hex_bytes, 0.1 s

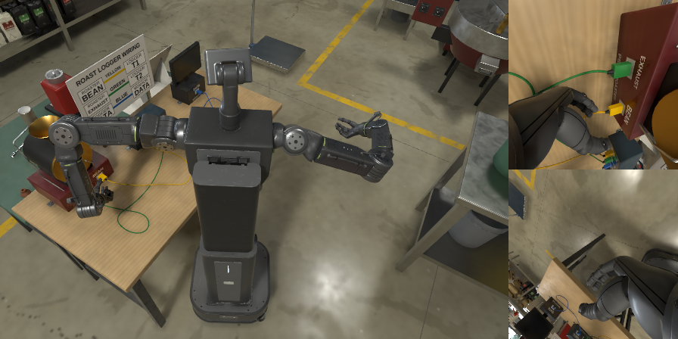R 444 1037 1106, -83 -6 56, 4 99 16, 29, tips 12 18 105, 20 60 106, 5 60 105, -8 34 55, -18 33 50. L -576 1147 795, -12 1 99, -1 -100 1, 44, tips 13 -11 105, 20 -68 105, 5 -68 105, -9 -34 56, -18 -33 50. Base. Camera 2096, 4 79 62, 100 -5 0

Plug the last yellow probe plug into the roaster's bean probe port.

800800800800800800A3F8008008008008008008008008008008008008008008007658AA783800800800364800800800800800800800800800800800800800800800800800800
